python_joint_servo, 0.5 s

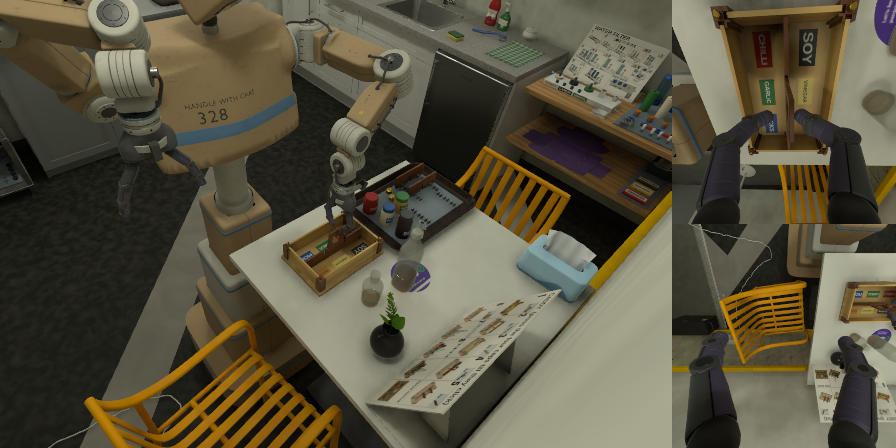R joints 157 29 -132 107 -73 52 65, 337 -280 1406, 0 0 -100, 0 100 0, 126, tips 0 -74 146, 0 74 147. L joints 95 15 -118 99 -62 3 -4, 358 148 1078, -3 -3 -100, 100 5 -3, 24, tips 0 20 146, 0 -20 147. Torso joints 748. Base. Camera 971 -417 1947, -51 47 -72, 62 78 6
right.servo_j([2.736, 0.501, -2.296, 1.875, -1.270, 0.904, 1.138])
right.gripper.move(0.126)
right.move_thumb(0.000, -0.074, 0.146)
right.move_index(0.000, 0.074, 0.147)
left.servo_j([1.660, 0.254, -2.054, 1.724, -1.077, 0.047, -0.064])
left.gripper.move(0.024)
left.move_thumb(0.000, 0.020, 0.146)
left.move_index(0.000, -0.020, 0.147)
torso.move(0.748)
base.move(0.000, 0.000, 0.000)

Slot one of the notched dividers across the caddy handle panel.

left.servo_j([1.730, 0.277, -2.009, 1.780, -1.128, 0.100, -0.032])
left.move_index(0.000, -0.021, 0.146)
